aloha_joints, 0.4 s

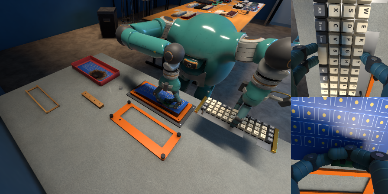R joints 124 36 -73 94 92 -90 -15, 493 53 42, 8 5 -100, -18 98 4, 10, tips 0 -18 129, 12 -7 123, -12 25 131. L joints 125 96 -74 115 -69 98 49, 446 309 122, -3 0 -100, 100 0 -3, 66, tips 0 42 145, 12 -41 146, -12 -41 146. Torso joints 316. Base. Camera 889 248 501, -56 -45 -69, -63 77 1
[2.186, 1.671, -1.289, 1.999, -1.200, 1.717, 0.855, 0.52, 0.000, 0.042, 0.145, 0.012, -0.041, 0.146, -0.012, -0.041, 0.146, 2.171, 0.631, -1.267, 1.644, 1.601, -1.572, -0.257, 0.08, 0.000, -0.018, 0.129, 0.012, -0.007, 0.123, -0.012, 0.025, 0.131, 0.316, 0.000, 0.000, 0.000]

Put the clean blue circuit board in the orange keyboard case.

[2.188, 1.671, -1.287, 1.999, -1.198, 1.719, 0.856, 0.41, 0.000, 0.013, 0.139, 0.012, -0.018, 0.142, -0.012, -0.017, 0.142, 2.153, 0.634, -1.275, 1.658, 1.583, -1.558, -0.250, 0.00, 0.000, -0.002, 0.119, 0.012, -0.007, 0.123, -0.012, 0.002, 0.119, 0.316, 0.000, 0.000, 0.000]
